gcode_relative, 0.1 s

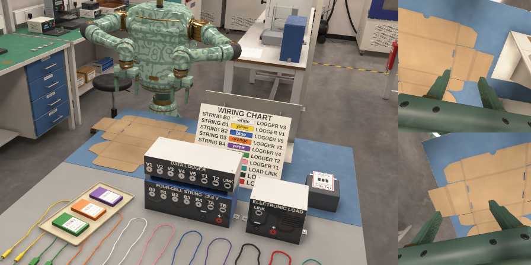R 504 3 181, 4 0 -100, 1 100 0, 93. L 510 276 181, 4 0 -100, 1 100 0, 55. Base. Camera 2103 803 893, -86 -23 -46, -28 96 5

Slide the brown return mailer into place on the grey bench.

T1 G91 G1 X-1.3 Y9.0 Z-17.3 A0.0 B-1.9 C0.0 S78.2
T2 G91 G1 X-1.1 Y-1.0 Z-17.7 A0.0 B-2.1 C0.0 S52.1
